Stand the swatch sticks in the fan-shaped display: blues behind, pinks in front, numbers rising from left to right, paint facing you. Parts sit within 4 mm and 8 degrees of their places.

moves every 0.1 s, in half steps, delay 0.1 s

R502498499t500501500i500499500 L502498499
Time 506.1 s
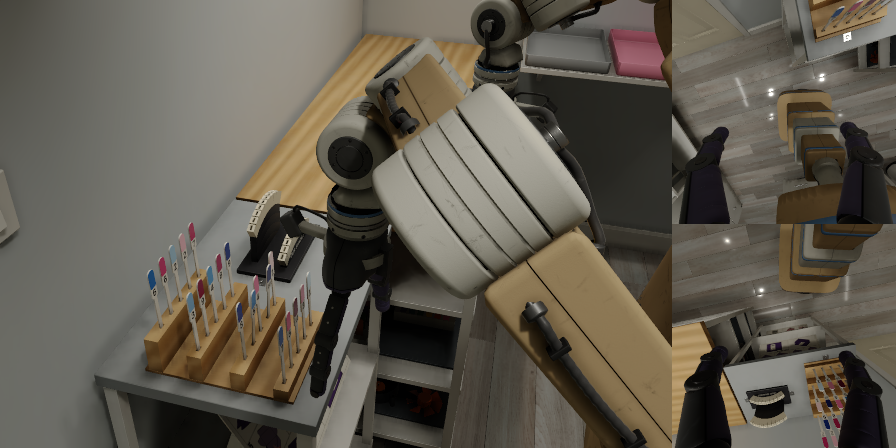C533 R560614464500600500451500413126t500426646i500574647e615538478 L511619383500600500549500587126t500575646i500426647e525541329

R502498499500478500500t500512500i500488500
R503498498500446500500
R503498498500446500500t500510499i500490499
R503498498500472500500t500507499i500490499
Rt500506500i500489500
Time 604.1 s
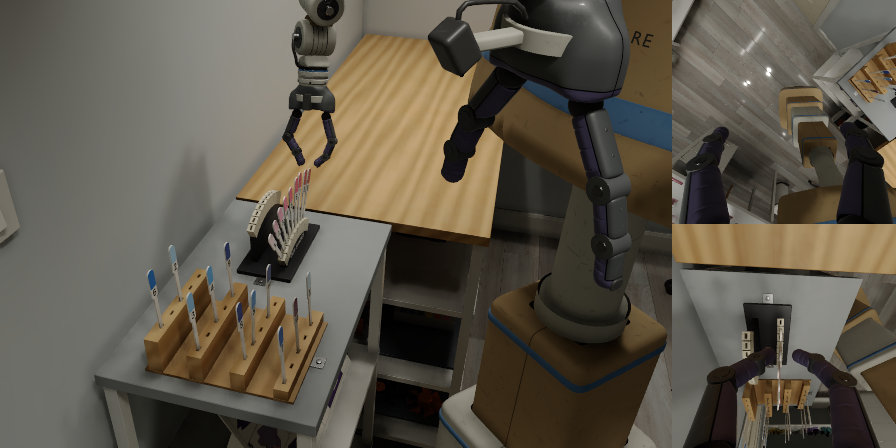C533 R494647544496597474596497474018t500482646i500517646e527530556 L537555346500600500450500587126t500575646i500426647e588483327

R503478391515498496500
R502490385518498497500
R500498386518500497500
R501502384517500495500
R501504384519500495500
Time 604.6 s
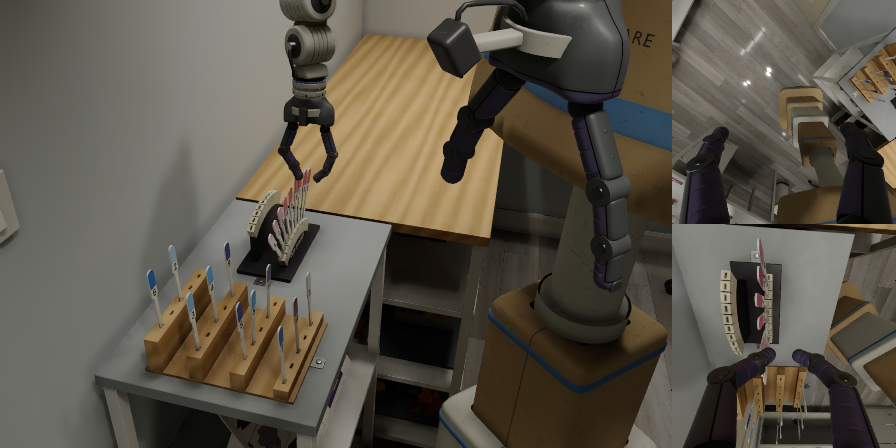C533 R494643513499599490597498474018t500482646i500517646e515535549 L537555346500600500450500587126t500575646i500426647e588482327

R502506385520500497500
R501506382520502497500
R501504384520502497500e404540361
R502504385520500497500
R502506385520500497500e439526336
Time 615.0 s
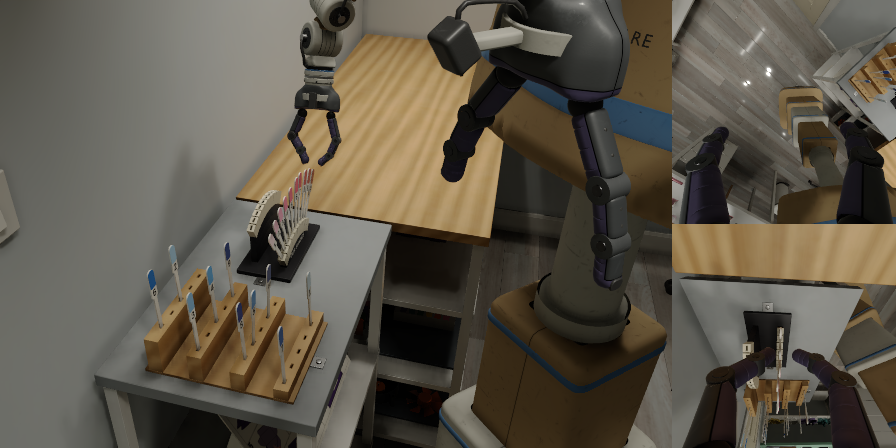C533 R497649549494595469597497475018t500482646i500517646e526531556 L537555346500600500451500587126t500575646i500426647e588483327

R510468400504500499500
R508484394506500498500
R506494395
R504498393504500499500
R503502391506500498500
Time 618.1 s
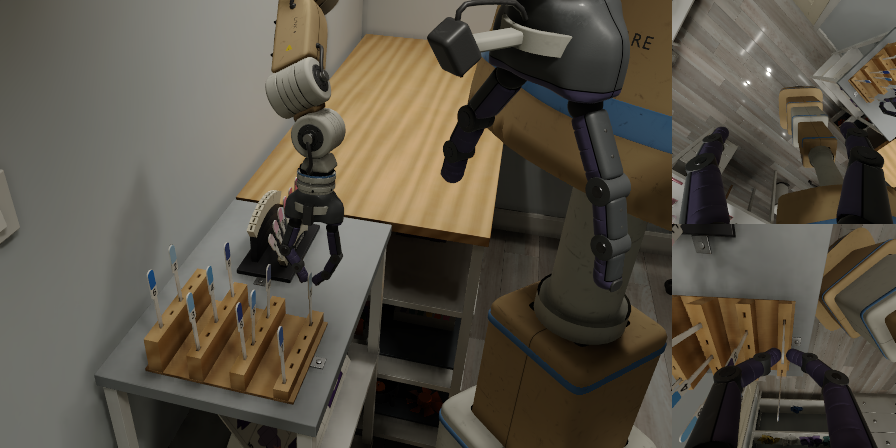C533 R497658462495598481596500474002t500490646i500509647e495557520 L537555346500600500450500587126t500575646i500426647e588482327

Rt500504500i500495500
Rt500502499i500496498
Rt500507496i500487493
Rt500513493i500480488
Rt500515492i500478487
R504494499i500479488
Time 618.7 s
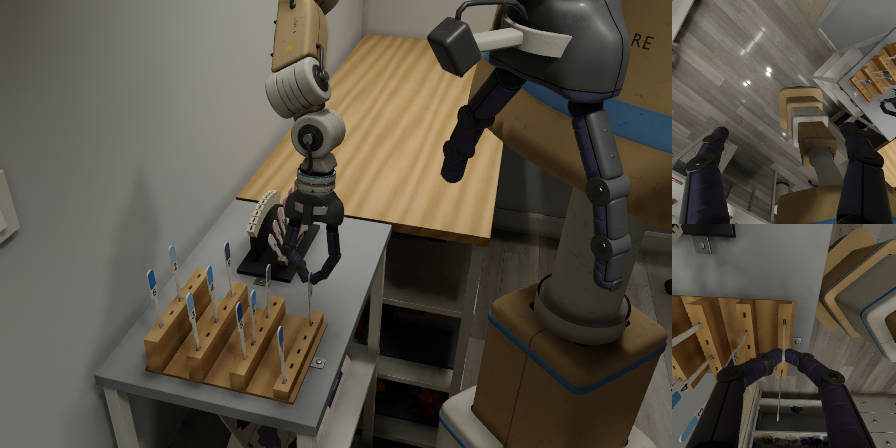C533 R497658462495598481596500474000t500492645i500505646e495557520 L537555346500600500450500587126t500575646i500426647e588482327

R504478499
R502462499
R500452500
R493450504502500499500
R470456519512500497500
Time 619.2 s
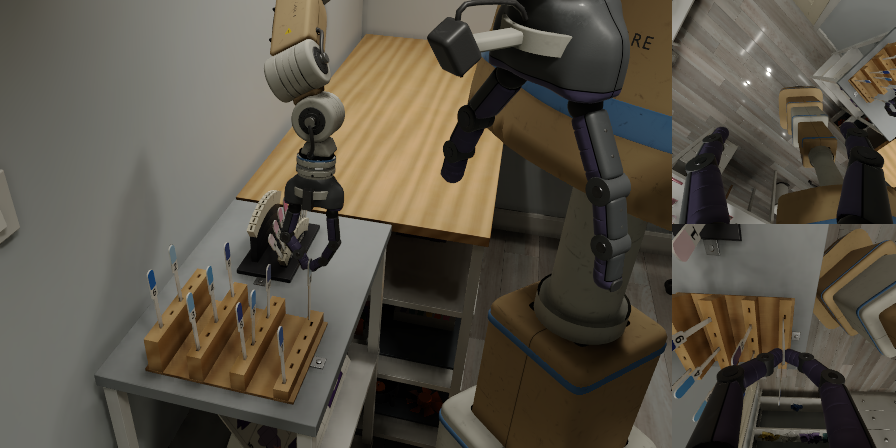C533 R497650462495598481596500474000t500493645i500506646e495553522 L537555346500600500450500587126t500575646i500426647e588482327

R447464533521500492500
R434470541528502490500e472470460
R431474542534502489500e468474444
R433476541536500488500e469480434
R437478542536500488500e471480425
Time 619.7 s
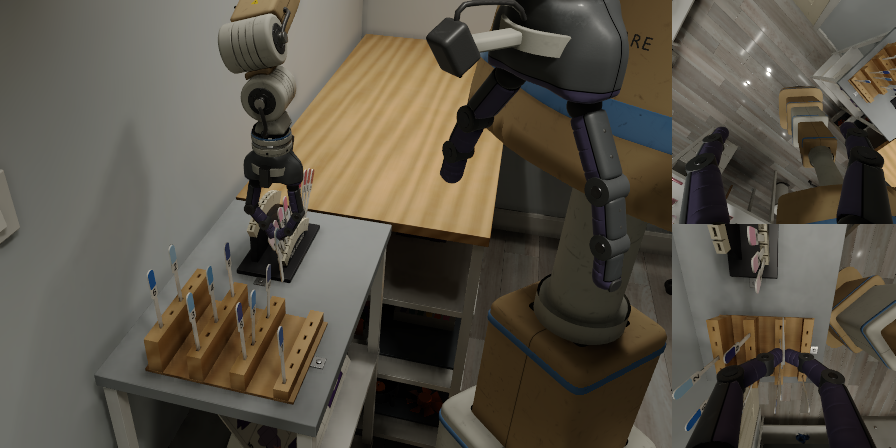C533 R481642472503600503596498473000t500493645i500506646e490546516 L537555346500600500451500587126t500575646i500426647e588483327

R445476548536500488500e471472419
R451474555534500489500e476468421
R460476559527500493500e488470447
R474482557517500495500e495480474
R489498544510500497500
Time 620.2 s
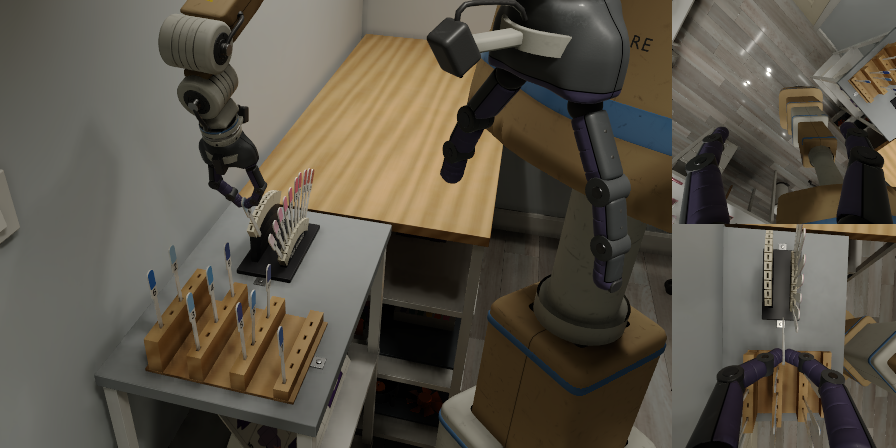C533 R468637489513594531596496472000t500493645i500506646e484537500 L537555346500600500450500587126t500575646i500426647e588482327

R499512527
R502510514502500501500
hold
hold
hold
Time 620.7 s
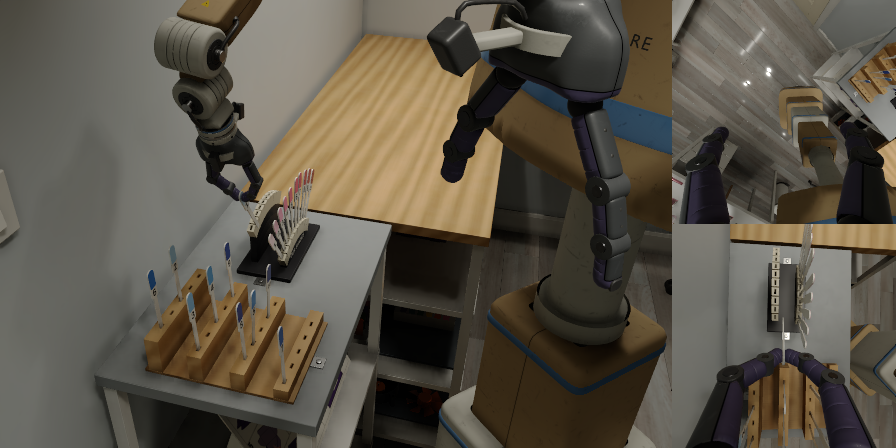C533 R467639493514594532596496471000t500493645i500506646e484539500 L537555346500600500451500587126t500575646i500426647e588482327

R494498502501498502500
R487500506501498504500
R487502506
R493502504
R499502504
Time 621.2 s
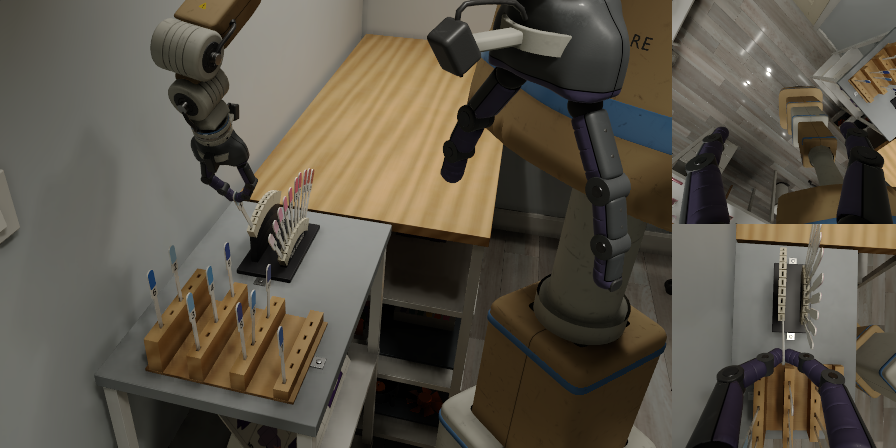C533 R464640494512594533596498472000t500493645i500506646e484539499 L537555346500600500450500587126t500575646i500426647e588482327

R503502503
R505504505
R505504505
R505504505
R505506505
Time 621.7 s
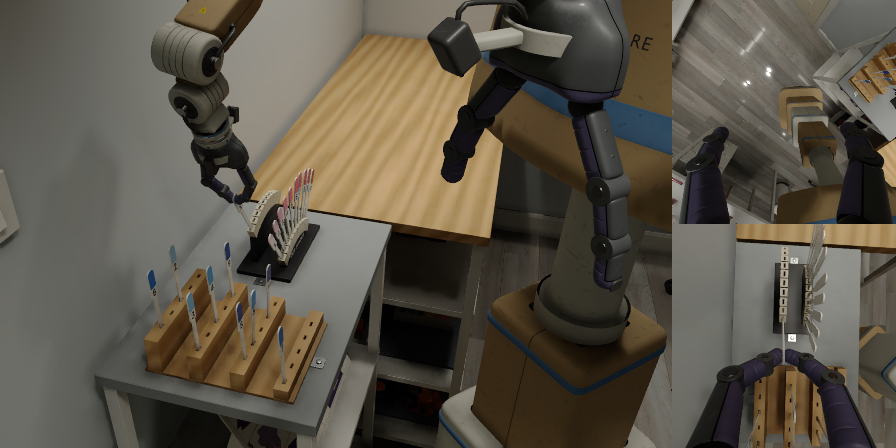C533 R464641495512594533596498472000t500493645i500506646e484540500 L537555346500600500450500587126t500575646i500426647e588482327

hold
hold
hold
R505504505
R507514511
R507516511
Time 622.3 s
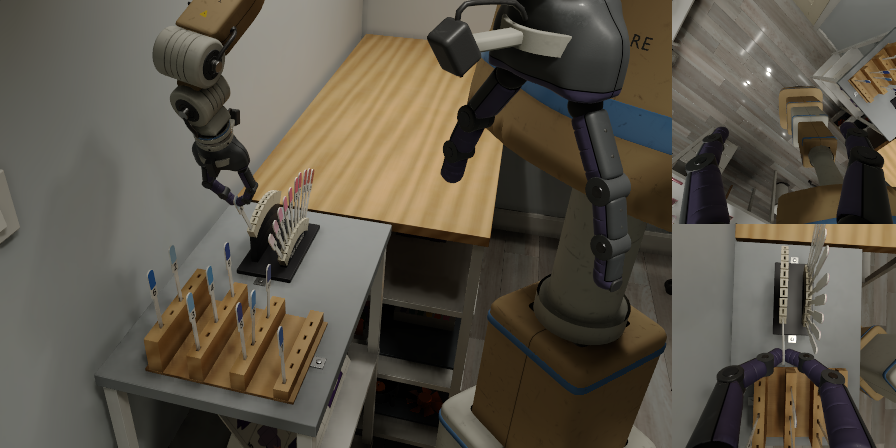C533 R464643496512594533596498472000t500493645i500506646e484541500 L537555346500600500450500587126t500575646i500426647e588482327

R507512509t500511495i500484492
Rt500504499i500494498
Rt500499500i500501500
Rt500497500i500503500
R503500503t500495500i500504500
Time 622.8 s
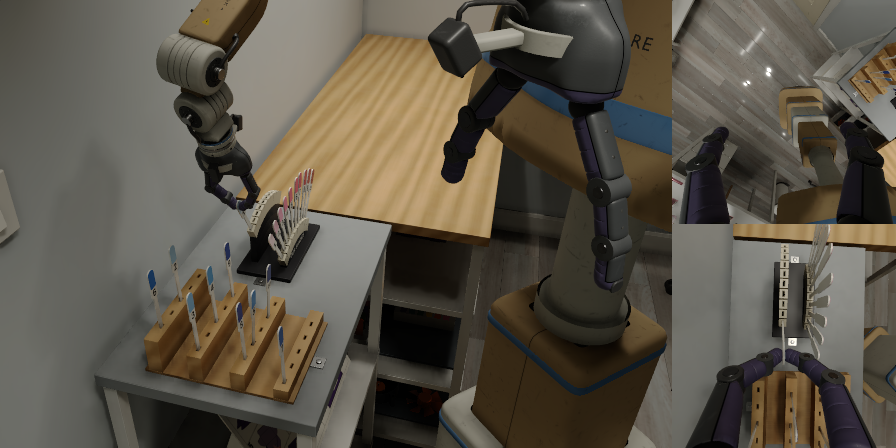C533 R465646497512594533596498472000t500491645i500507646e485543501 L537555346500600500450500587126t500575646i500426647e588482327

hold
Rt500498500i500504500
Rt500499500i500504500
R505492496t500495500i500506500
R501478487t500495501i500505501
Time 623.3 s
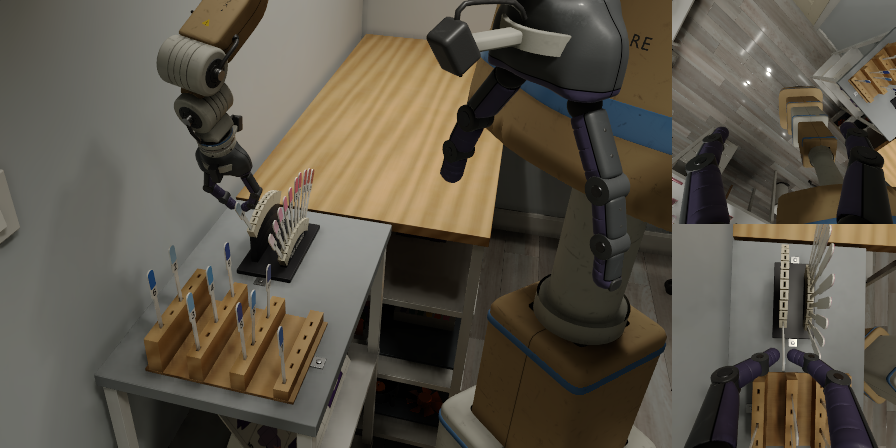C533 R465646498512594533596498472008t500487645i500512646e485543501 L537555346500600500451500587126t500575646i500426647e588482327

R495462474499500502500
R482458457489500505500i500502500
R471466441479500506500
R464476435471500508500i500501500
R462484436468500511500
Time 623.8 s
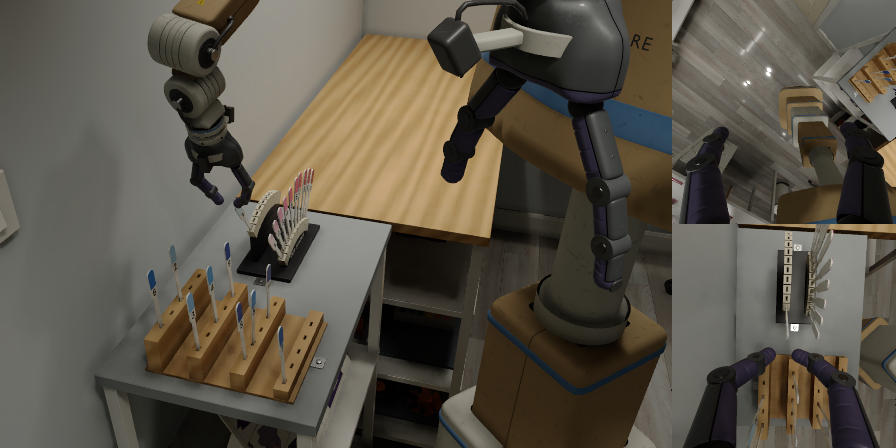C533 R460639489509596526596498473018t500482646i500517646e484539501 L537555346500600500450500587126t500575646i500426647e588482327

R460490438464500512500
R463494440464500512500
R462500438466500511500
R462506436468500511500
R470518450479500508500
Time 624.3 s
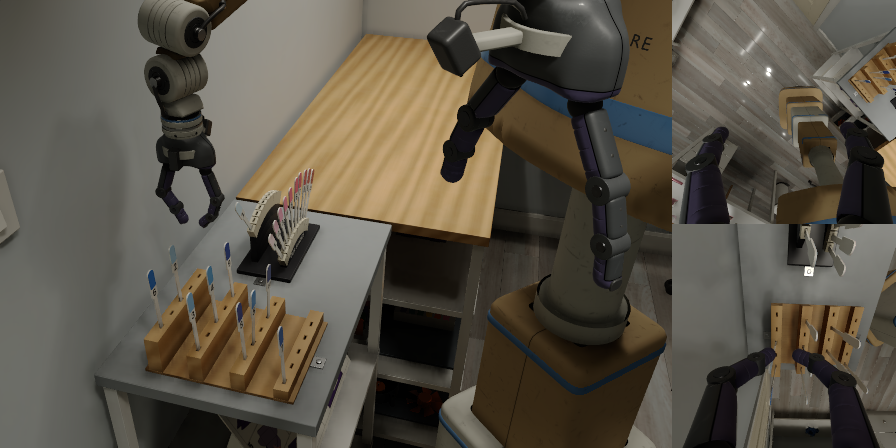C533 R449638471499600495596499473019t500482646i500517647e485539505 L537555346500600500450500587126t500575646i500426647e588482327

R483528469491500505500
R496532485
R501530496
R504516501
R505504503
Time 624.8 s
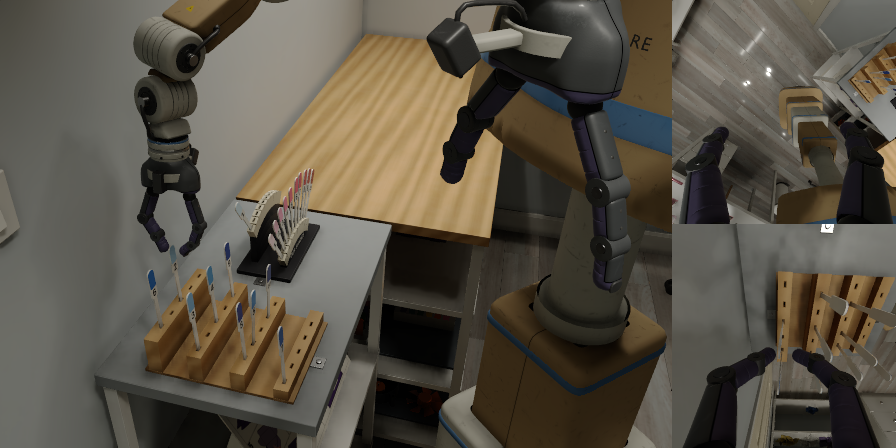C533 R443645463496599485596500473019t500482646i500517647e485545499 L537555346500600500450500587126t500575646i500426647e588482327

hold
R504496499
hold
hold
Rt500506500i500495500
hold
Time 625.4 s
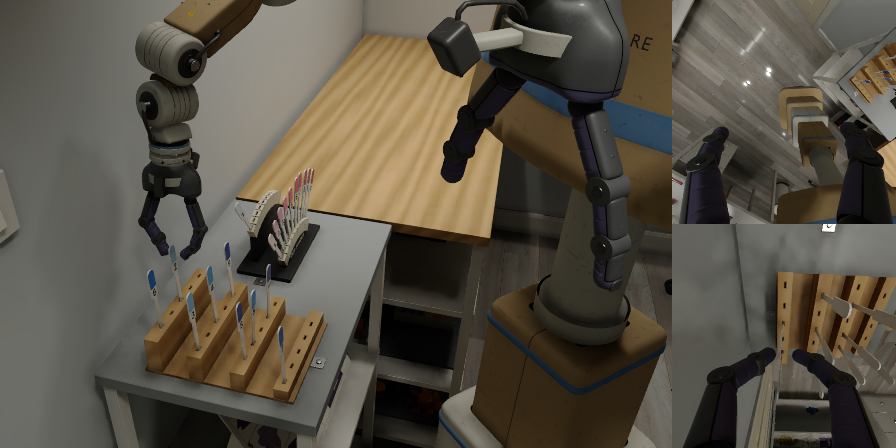C533 R444646463496599485596500473019t500482646i500517647e485546499 L537555346500600500450500587126t500575646i500426647e588482327

Rt500506500i500495500
Rt500506500i500495500
Rt500506500i500495500
Rt500506500i500495500
Ri500494500
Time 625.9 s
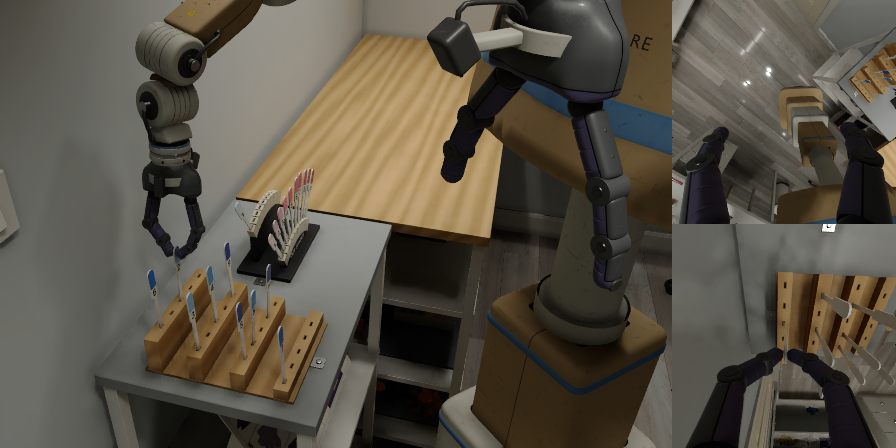C533 R444646463496599485596500473002t500492646i500510647e485546499 L537555346500600500451500587126t500575646i500426647e588482327

Rt500504498i500494497
Rt500509495i500485493
Rt500515491i500478487
R504488499t500516491i500477487
R504472499i500476487
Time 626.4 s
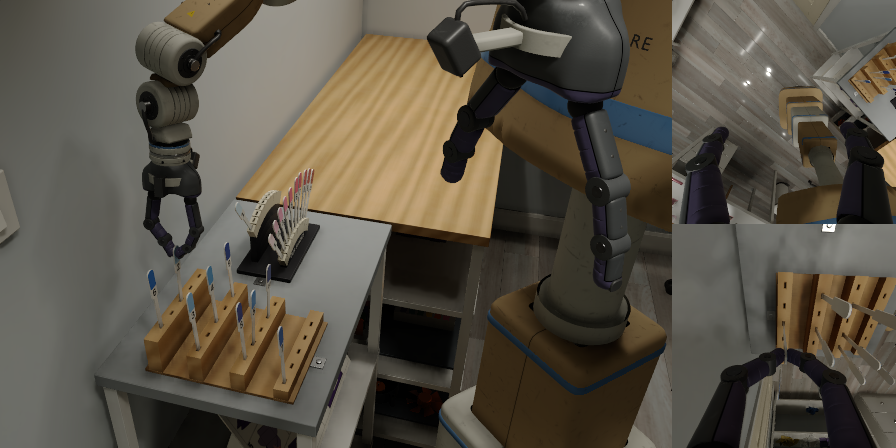C533 R444646463496599485596500473000t500495645i500508646e485545500 L537555346500600500450500587126t500575646i500426647e588482327

R504458501
R507450502
R516454512502500499500e498466517
R533466528508500498500e500470523
R550476544517500493500
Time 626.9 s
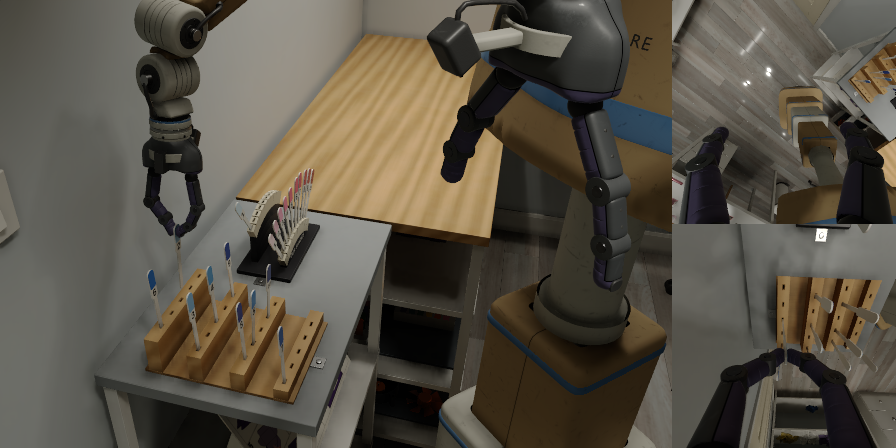C533 R445636465496599486596500473000t500495645i500508646e485539504 L537555346500600500450500587126t500575646i500426647e588482327

R563484557525500491500
R569486562530500490500
R572488565532500487500
R566488565532500487500
R558488567530500488500
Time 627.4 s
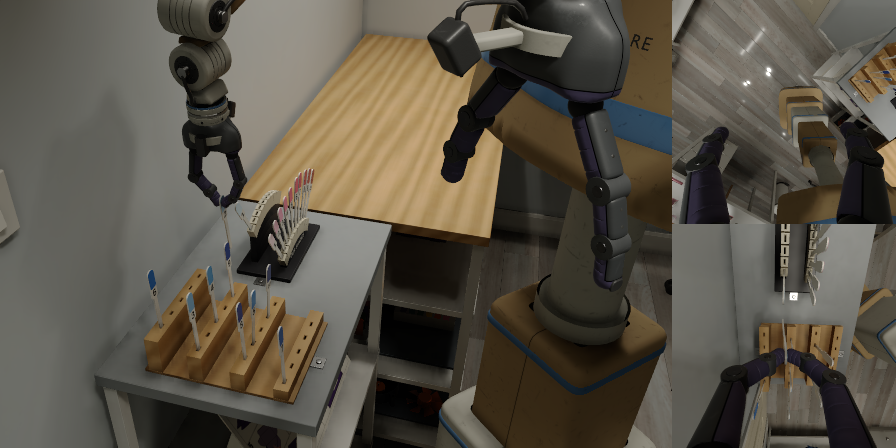C533 R463633483505599512596499473000t500495645i500508646e486534511 L537555346500600500450500587126t500575646i500426647e588482327

R544492569525502491500
R524496566515502494500
R510504551507500496500
R505514532
R502514516502500499500
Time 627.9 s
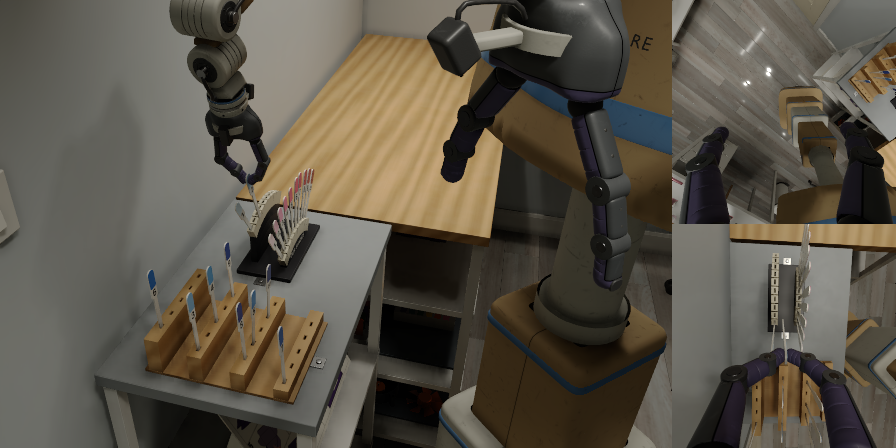C533 R469633498510596524596497472000t500495645i500508646e488534515 L537555346500600500450500587126t500575646i500426647e588482327

hold
hold
hold
hold
R492498502
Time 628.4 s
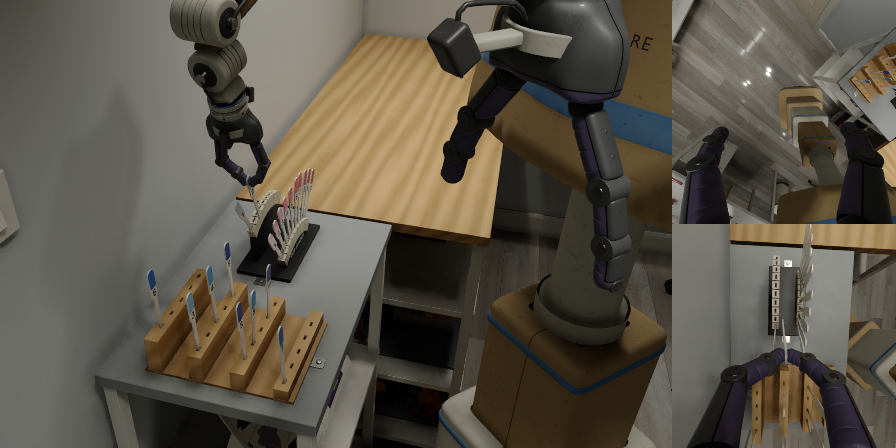C533 R469635499510596525596497472000t500495645i500508646e488535515 L537555346500600500450500587126t500575646i500426647e588483327

R483500505
R483502505499500498500
R491504505
R497504503
R502504501
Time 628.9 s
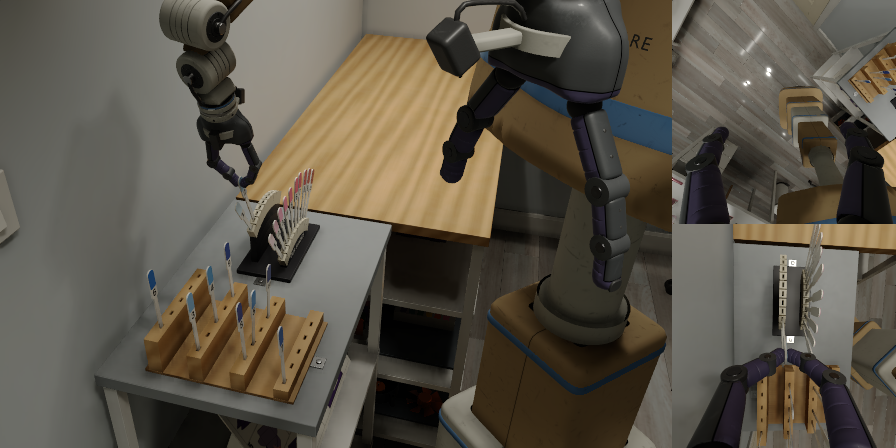C533 R465636501511596525596496472000t500495645i500508646e487536513 L537555346500600500450500587126t500575646i500426647e588483327

R505502503
R505504503
R505506505
R505506503
R505502503
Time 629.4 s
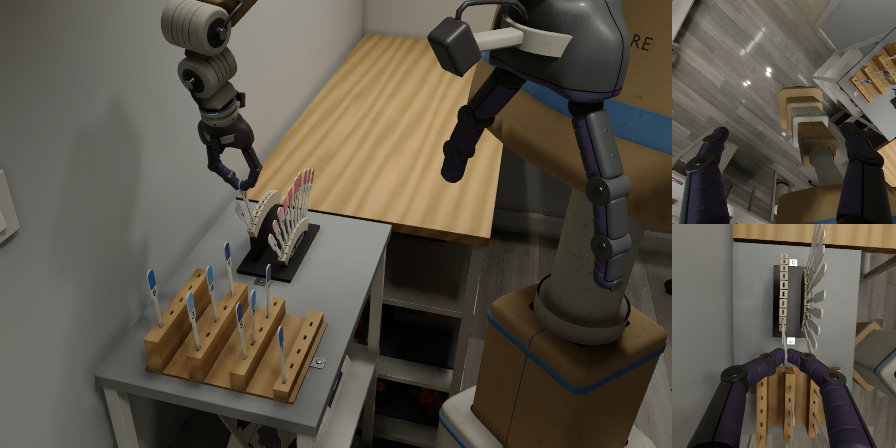C533 R465638502511596525596496472000t500495645i500508646e487537513 L537555346500600500450500587126t500575646i500426647e588482327

hold
hold
hold
R503506503
R504516507
R507516509
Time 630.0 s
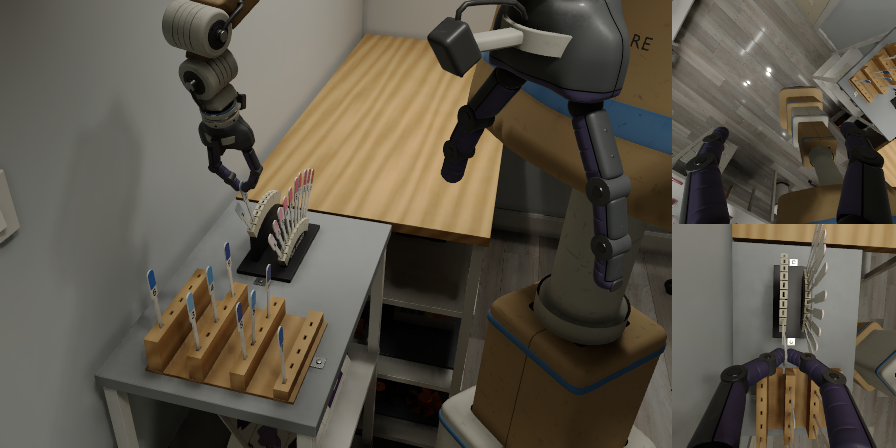C533 R465640502511596525596496472000t500495645i500508646e487539513 L537555346500600500450500587126t500575646i500426647e588483327

R506512507t500511495i500482491
Rt500504498i500493497
Rt500499500i500501500
Rt500497500i500503500
Rt500495500i500505500
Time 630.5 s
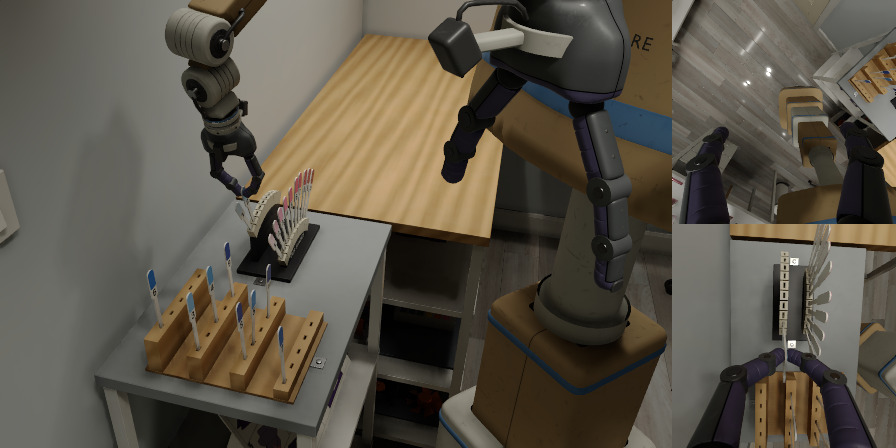C533 R466642503511596524596496472000t500494646i500509647e488540514 L537555346500600500450500587126t500575646i500426647e588482327

Rt500492500i500506500
R504496499i500504500
Ri500501500
R503492497t500496500i500503500
R502478491
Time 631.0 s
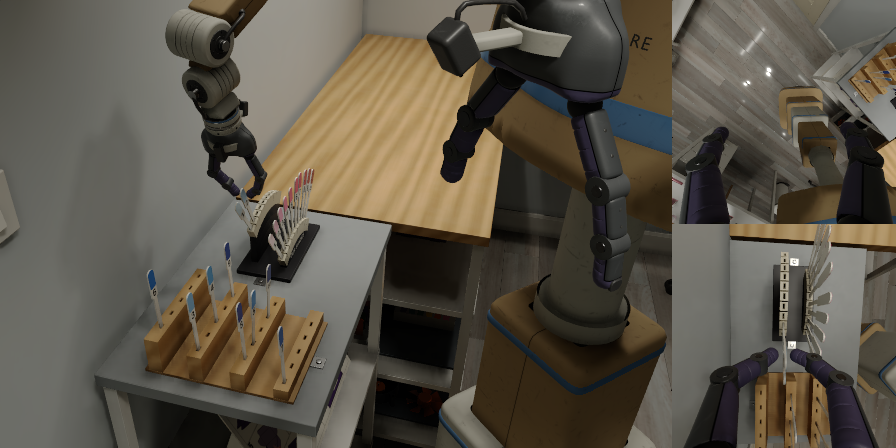C533 R466643504511596525596496472013t500485646i500515647e488540514 L537555346500600500451500587126t500575646i500426647e588483327

R499462480
R495460460498500501500e489478474
R491468438494500502500
R490484418489500505500
R489496406485500506500
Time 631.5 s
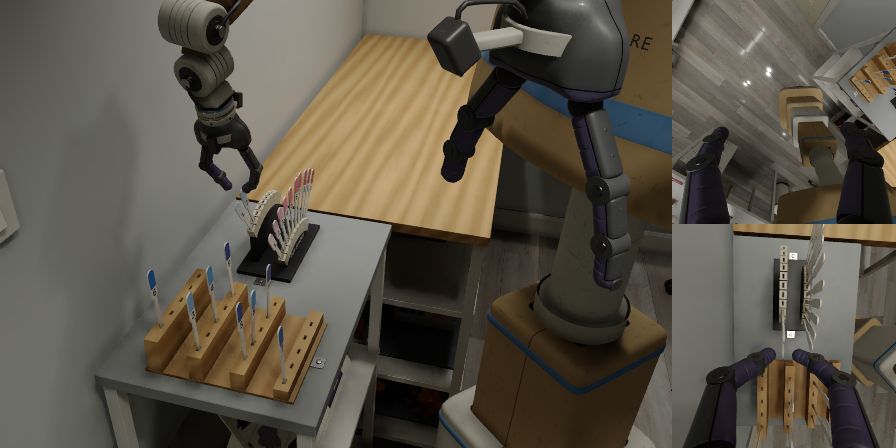C533 R463635493510597522596496472018t500482646i500517647e486536508 L537555346500600500451500587126t500575646i500426647e588483327

R489502399481500507500
R489506399479500508500
R489508399478500510500
R489506399478500510500
R488508397479498508500
